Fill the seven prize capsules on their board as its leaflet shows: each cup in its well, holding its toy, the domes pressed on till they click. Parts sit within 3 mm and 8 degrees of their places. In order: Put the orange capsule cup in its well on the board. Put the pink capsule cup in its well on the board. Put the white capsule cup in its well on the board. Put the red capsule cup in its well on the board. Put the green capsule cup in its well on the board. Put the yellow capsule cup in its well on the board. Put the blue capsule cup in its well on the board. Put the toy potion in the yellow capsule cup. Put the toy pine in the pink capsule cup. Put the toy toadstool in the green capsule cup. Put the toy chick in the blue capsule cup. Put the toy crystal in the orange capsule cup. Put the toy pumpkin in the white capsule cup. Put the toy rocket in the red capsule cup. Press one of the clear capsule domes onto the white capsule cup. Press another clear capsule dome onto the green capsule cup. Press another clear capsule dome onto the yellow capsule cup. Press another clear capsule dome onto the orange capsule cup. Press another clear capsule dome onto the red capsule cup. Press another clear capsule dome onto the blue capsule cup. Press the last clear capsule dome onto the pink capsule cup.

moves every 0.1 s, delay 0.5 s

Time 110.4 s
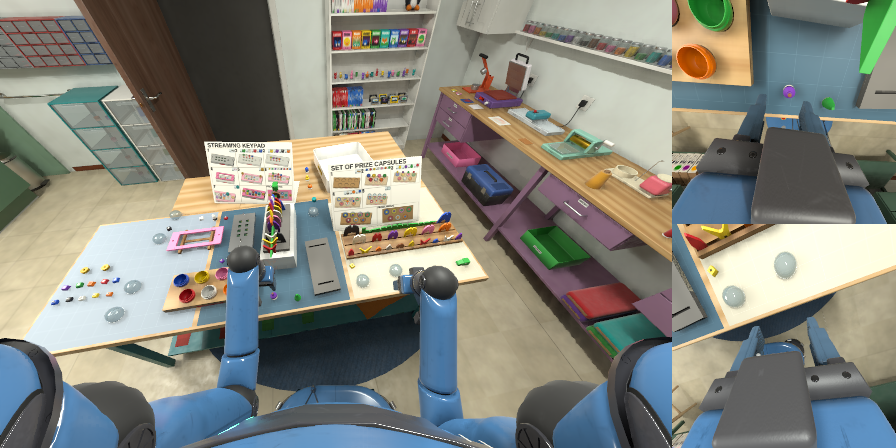C548 R557669339500591541600500501063e555656246 L442683344498599514600501505045e446655261 E500549

hold
hold
L499507499496500500497
L499514499493500500500
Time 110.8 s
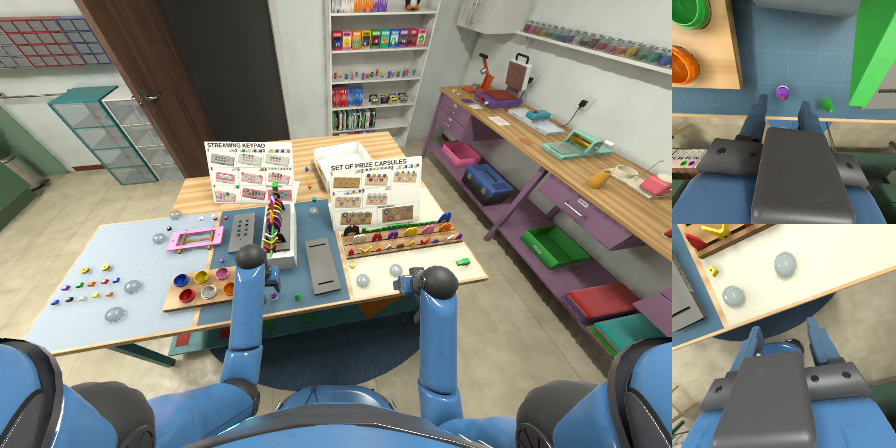C548 R558669339500591541600500501063e555656246 L444687344499600509600500503045e447655263 E500549

L499516499494500500500
L500514499496500500497
L500512500
L500510500500500500497
L500506499
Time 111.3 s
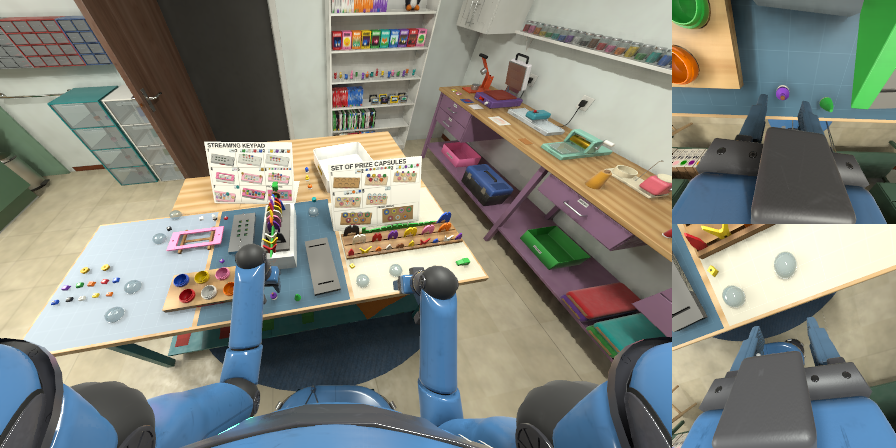C548 R558669339499591541600500501063e555656246 L444687344500600508600500503045e447655264 E500549

L500502500500500500497
L500500500
L500500500500500500497
hold
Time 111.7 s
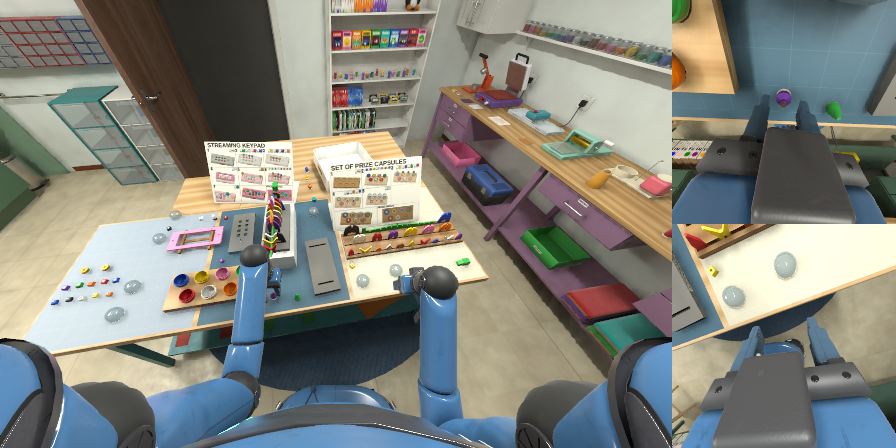C548 R558669339499591541600500501063e555656246 L443694344500600500600500503039e447655266 E500549

L500499500500500500497
hold
L500500500501500500497
hold
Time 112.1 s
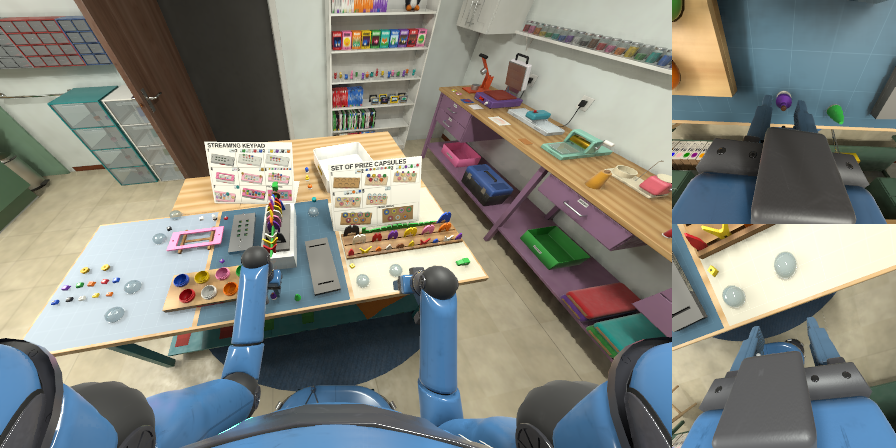C548 R558669339499591541600500501063e555656246 L443696344500600500600500503033e447655266 E500549

L500500499500500500497
hold
L500499500500500500497
hold
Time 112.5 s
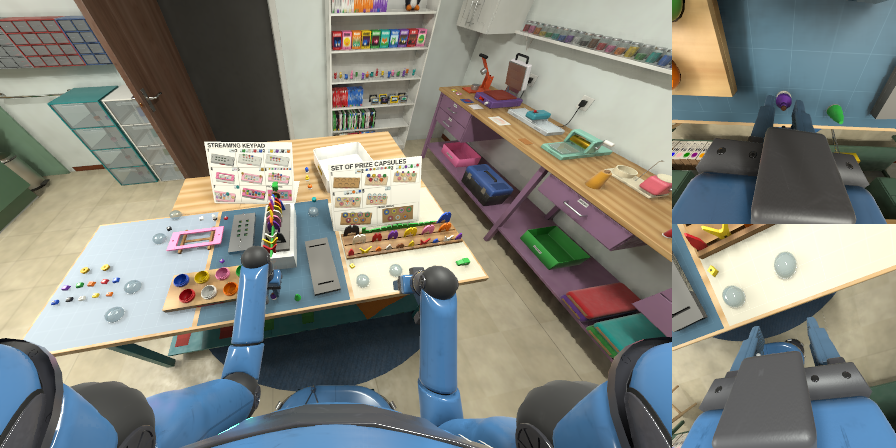C548 R558669339499591541600500501063e555656246 L443696344500600500600500503027e447655266 E500549

L500500500500500500497
hold
L500500500500500500497
hold
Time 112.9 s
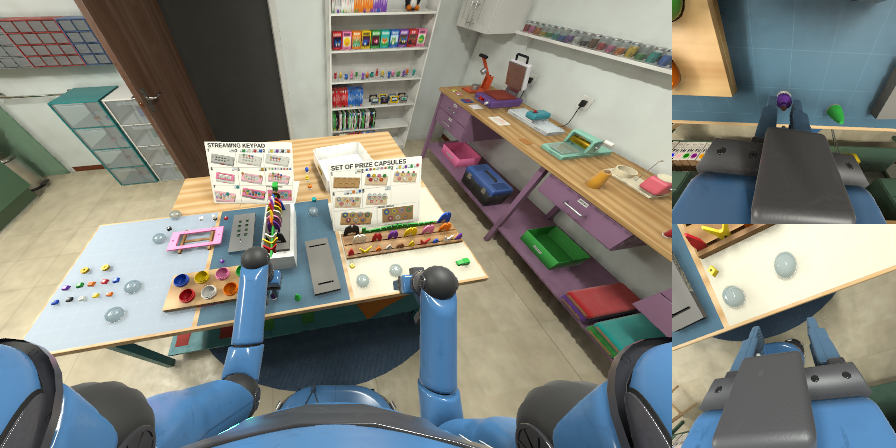C548 R558669339499591541600500501063e555656246 L443696343500600500600500503021e447655265 E500549

L500500500500500500497
hold
L500499500500500500497
hold
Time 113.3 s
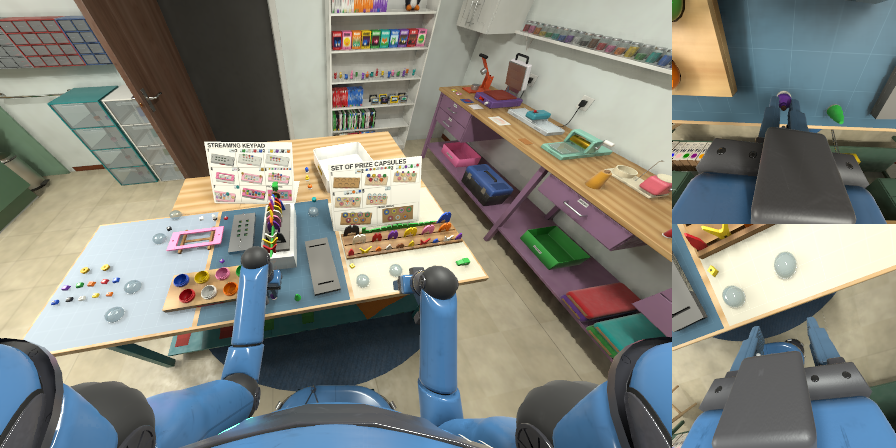C548 R558669339499591541600500501063e555656246 L443696343500600500600500503015e447655265 E500549

L500498500
L500492500
L500484500
L500475501505500500500
